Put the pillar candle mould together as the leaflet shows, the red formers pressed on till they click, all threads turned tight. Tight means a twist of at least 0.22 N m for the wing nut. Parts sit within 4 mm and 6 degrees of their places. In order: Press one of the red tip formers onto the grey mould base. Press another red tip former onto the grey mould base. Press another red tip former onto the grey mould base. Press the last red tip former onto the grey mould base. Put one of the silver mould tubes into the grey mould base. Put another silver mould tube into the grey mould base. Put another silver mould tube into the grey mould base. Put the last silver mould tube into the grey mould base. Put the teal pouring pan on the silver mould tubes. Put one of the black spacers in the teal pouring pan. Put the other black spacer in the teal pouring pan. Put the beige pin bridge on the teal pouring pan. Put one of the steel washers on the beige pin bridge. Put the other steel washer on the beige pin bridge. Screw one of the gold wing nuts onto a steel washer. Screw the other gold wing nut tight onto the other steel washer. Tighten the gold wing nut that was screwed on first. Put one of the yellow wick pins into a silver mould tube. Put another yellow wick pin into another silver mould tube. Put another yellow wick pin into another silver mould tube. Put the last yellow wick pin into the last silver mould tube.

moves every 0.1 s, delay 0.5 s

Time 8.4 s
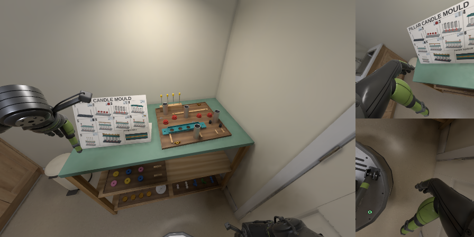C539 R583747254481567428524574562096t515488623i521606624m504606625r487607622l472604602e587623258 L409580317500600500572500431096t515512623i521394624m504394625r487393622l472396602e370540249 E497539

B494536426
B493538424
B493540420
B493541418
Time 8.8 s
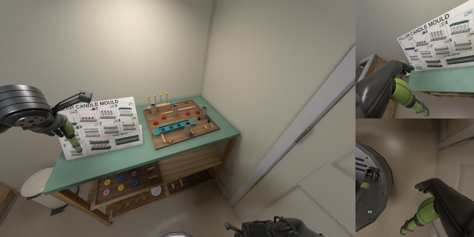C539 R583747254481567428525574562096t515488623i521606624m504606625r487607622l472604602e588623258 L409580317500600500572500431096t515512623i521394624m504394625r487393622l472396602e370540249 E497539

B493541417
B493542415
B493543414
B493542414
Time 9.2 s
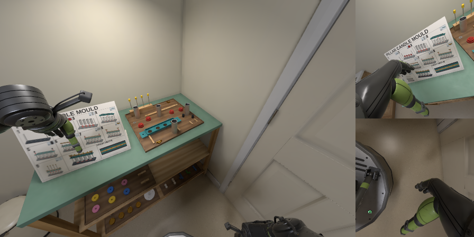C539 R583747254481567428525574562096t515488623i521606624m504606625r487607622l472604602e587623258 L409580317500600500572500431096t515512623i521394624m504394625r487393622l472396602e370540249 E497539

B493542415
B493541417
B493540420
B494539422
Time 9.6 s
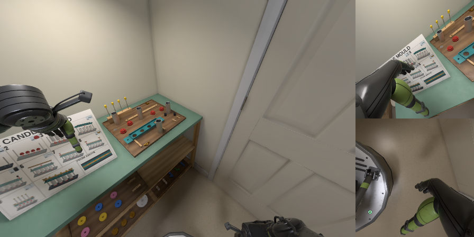C539 R583747254481567428525574562096t515488623i521606624m504606625r487607622l472604602e588623258 L409580317500600500572500431096t515512623i521394624m504394625r487393622l472396602e370540249 E497539

B494537425
B494535429
B494533433
B494531438
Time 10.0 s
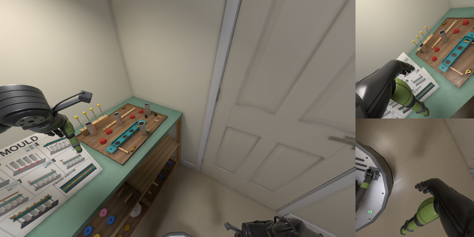C539 R583747254481567428525574562096t515488623i521606624m504606625r487607622l472604602e588623258 L409580317500600500572500431096t515512623i521394624m504394625r487393622l472396602e371540249 E497539

B495528444
B495525449
B496522455
B496518462
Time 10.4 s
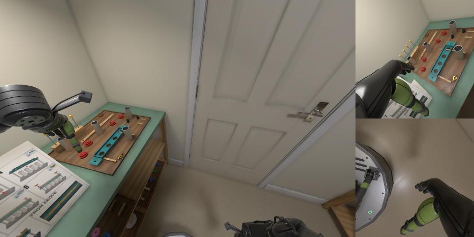C539 R583747254481567428525574562096t515488623i521606624m504606625r487607622l472604602e588623258 L409580317500600500572500431096t515512623i521394624m504394625r487393622l472396602e371540249 E497539

B497515469
B497512476
B498509483
B499505490
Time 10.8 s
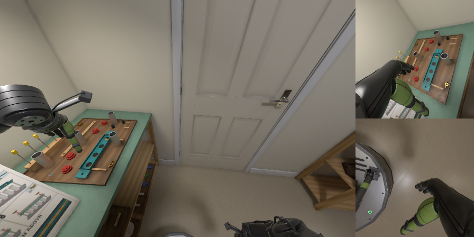C539 R583747254481567428525574562096t515488623i521606624m504606625r487607622l472604602e588623258 L409580317500600500572500431096t515512623i521394624m504394625r487393622l472396602e371540249 E497539

hold
hold
hold
hold
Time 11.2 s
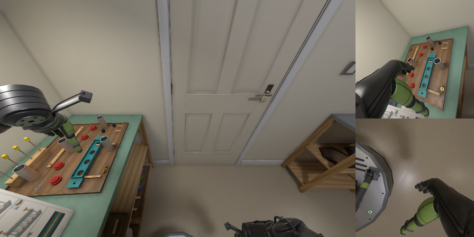C539 R583747254481567428525574562096t515488623i521606624m504606625r487607622l472604602e588623258 L410580317500600500572500431096t515512623i521394624m504394625r487393622l472396602e371540249 E497539

hold
hold
E511500
E534501
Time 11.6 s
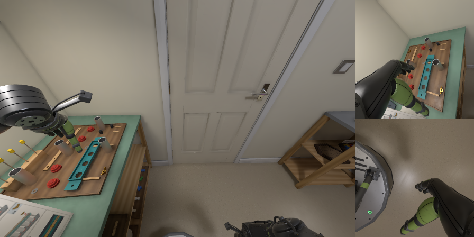C539 R583747254481567428525574562096t515488623i521606624m504606625r487607622l472604602e588623258 L409580317500600500572500431096t515512623i521394624m504394625r487393622l472396602e371540249 E497539

E566502
E598504
E626505
E645506
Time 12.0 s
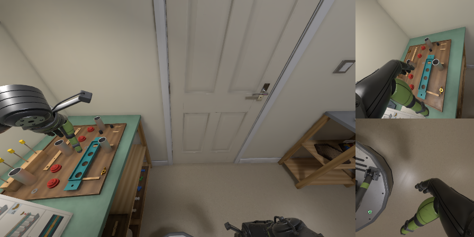C539 R583747254481567428525574562096t515488623i521606624m504606625r487607622l472604602e588623258 L409580317500600500572500431096t515512623i521394624m504394625r487393622l472396602e371540249 E497539

E654506
E652505
E639505
E617504
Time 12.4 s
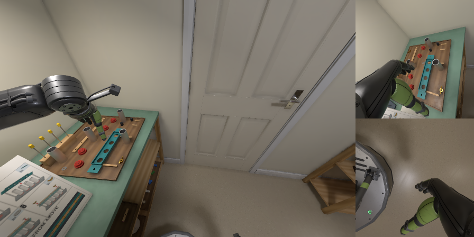C540 R587747235466567434538574555096t515488623i521606624m504606625r487607622l472604602e593622238 L432580335500600500555500416096t515512623i521394624m504394625r487393622l472396602e379540277 E510539

E587503
E552502
hold
hold
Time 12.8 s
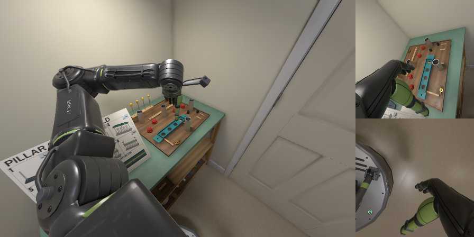C541 R576746182433567467563574522096t515488623i521606624m504606625r487607622l472604602e582622181 L510579355500600500494500400096t515512623i521394624m504394625r487393622l472396602e433539340 E547541

hold
hold
hold
hold
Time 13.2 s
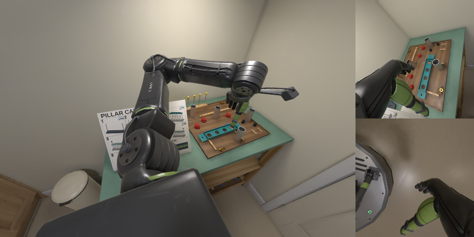C542 R551746155426567498567574494096t515488623i521606624m504606625r487607622l472604602e556622151 L563579339500600500453500412096t515512623i521394624m504394625r487393622l472396602e486539358 E571542

L495508509500496500500t500495501i500505501m500506500r500506500l500504502
L491519520500492500500t500489501i500512501m500512500r500512500l500509505
L488527528500487500500t500488501i500514501m500512500r500512500
L486531532500484500500t500487500i500511500m500512500r500512500l501506503
L484534536500480499500t500488500i500511500m500512500r500512500l501509503
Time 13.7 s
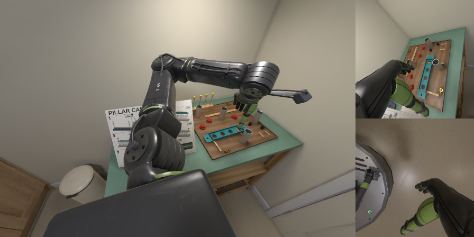C542 R548746153426567500566574492096t515488623i521606624m504606625r487607622l472604602e553621150 L566579337500600500451500413096t515512623i521394624m504394625r487393622l472396602e490539358 E573542

L483537539500478499500t500497500i500501500m500501500r500506500
L483538540500476500500t500484500i500508500m500504500r500506500l500508501
L483539540501476500500t500496500i500501500m500502500
L483539540501476500500t501483498i500509499m500507499
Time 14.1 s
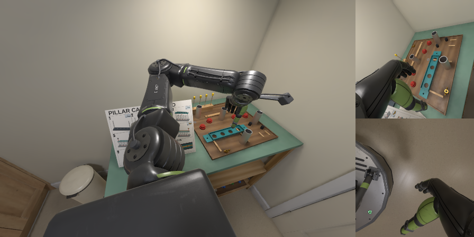C542 R548746153426567500566574492096t515488623i521606624m504606625r487607622l472604602e553621150 L563588347500600500463500407078t515500624i521408626m504406625r488406622l472404607e486543359 E573542

L484539539500476500500t500503500i500501500m500504500
L485536536500479500500
L486534533501482500500i500498500e508501500
L488530528501485500500e510500500
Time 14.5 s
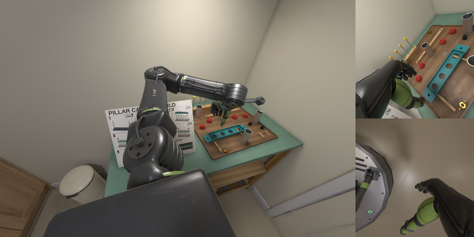C542 R548746153426567500566574492096t515488623i521606624m504606625r487607622l472604602e554621150 L556604363500600499496499400057t515487625i521417626m504413625r488416622l473414609e481549359 E573542

L490526523500488499500
L493522516500492500500
L495518510501496500500
L498509504
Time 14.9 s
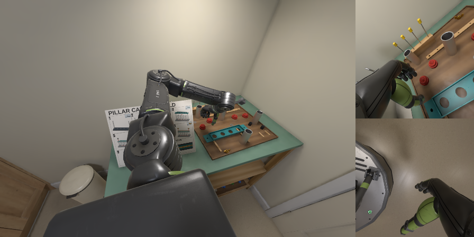C542 R548746153426567500566574492096t515488623i521606624m504606625r487607622l472604602e553621150 L548621380500600499528499404053t515486625i521419626m504418625r488417622l473415609e481552359 E573542

hold
hold
hold
hold
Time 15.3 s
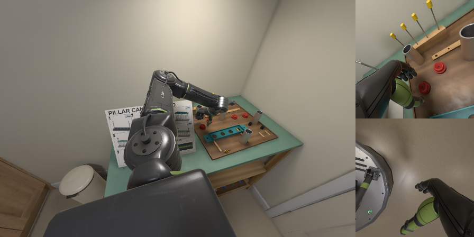C542 R548746153426567500566574492096t515488623i521606624m504606625r487607622l472604602e553621150 L545633390500600499543499410055t515488625i521418625m504418625r488417622l473415609e485553359 E573542

hold
L499498498
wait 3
Lt500501500i500499501m500501500
Lt500506500i499493501m500512495r500507498l500502500
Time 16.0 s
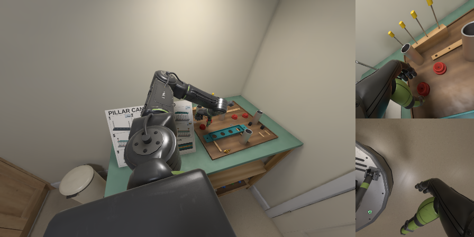C542 R548746153426567500566574492096t515488623i521606624m504606625r487607622l472604602e553621150 L544634390500600500543500410055t515488625i521418625m504418625r488417622l473415609e486553359 E573542

Lt500514500i497484500m501529479r501527488l502517499
Lt500520499i495483499m502534462r502538468l506540484
Lt500518498i495484497m501522459r502532456l506542463
Lm501509473r501514460l504524456
Li499496499m500501489r501503478l501505470
Lm500501496l500499487
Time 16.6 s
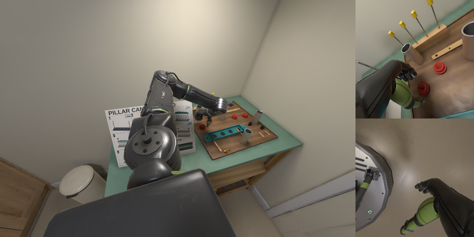C542 R548746153426567500566574492096t515488623i521606624m504606625r487607622l472604602e553621150 L544634390500600500543500410056t515491625i520414626m504427622r488423620l473417609e486553359 E573542

hold
Lt500487502i500512502r500500499l500500498
Lt500483502
Li500515501
